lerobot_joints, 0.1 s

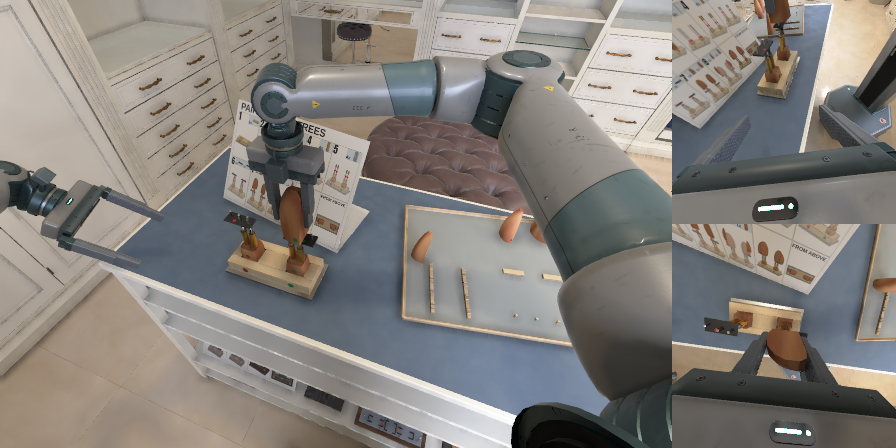R joints 92 27 -93 99 -88 88 111, 608 -96 205, 0 1 -100, -63 -78 0, 58. L joints 77 30 -90 37 139 -90 73, 721 221 134, -24 -75 -62, -95 30 0, 128. Torso joints 808. Base. Head -19 46. Camera 134 -25 674, 65 -23 -72, -33 -95 0
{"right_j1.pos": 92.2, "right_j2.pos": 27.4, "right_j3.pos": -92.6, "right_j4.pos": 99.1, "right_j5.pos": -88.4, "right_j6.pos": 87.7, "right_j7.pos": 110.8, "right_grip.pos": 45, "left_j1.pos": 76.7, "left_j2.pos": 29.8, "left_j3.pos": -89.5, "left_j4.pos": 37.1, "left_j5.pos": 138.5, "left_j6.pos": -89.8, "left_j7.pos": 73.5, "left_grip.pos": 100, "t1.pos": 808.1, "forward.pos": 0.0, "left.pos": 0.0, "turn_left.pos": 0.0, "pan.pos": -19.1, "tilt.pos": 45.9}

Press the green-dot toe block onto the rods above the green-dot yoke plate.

{"right_j1.pos": 91.6, "right_j2.pos": 27.4, "right_j3.pos": -92.8, "right_j4.pos": 99.1, "right_j5.pos": -89.0, "right_j6.pos": 87.2, "right_j7.pos": 110.8, "right_grip.pos": 37, "left_j1.pos": 76.7, "left_j2.pos": 29.8, "left_j3.pos": -89.5, "left_j4.pos": 37.1, "left_j5.pos": 138.5, "left_j6.pos": -89.8, "left_j7.pos": 73.5, "left_grip.pos": 100, "t1.pos": 808.2, "forward.pos": 0.0, "left.pos": 0.0, "turn_left.pos": 0.0, "pan.pos": -19.1, "tilt.pos": 45.9}
